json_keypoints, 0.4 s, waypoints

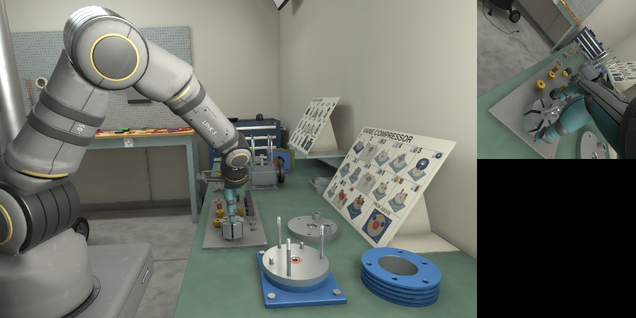R 360 292 82, -1 0 -100, 1 100 0, 72, tips 13 -4 104, 19 79 107, 5 83 105. Base. Camera 359 -405 368, 4 98 -20, 100 -4 -4
{"arm": {"points": [361.0, 291.4, 202.0, 359.8, 245.9, 81.9, 361.0, 337.5, 82.1], "thumb": [12.8, -3.6, 104.5], "index": [19.4, 78.7, 107.2], "middle": [5.2, 82.6, 105.2]}, "base": [0.0, 0.0, 0.000]}

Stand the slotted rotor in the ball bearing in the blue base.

{"arm": {"points": [360.7, 291.8, 177.6, 360.2, 244.9, 57.9, 361.4, 337.4, 57.4], "thumb": [12.8, -4.3, 104.3], "index": [19.7, 82.2, 105.7]}, "base": [0.0, -0.2, 0.000]}
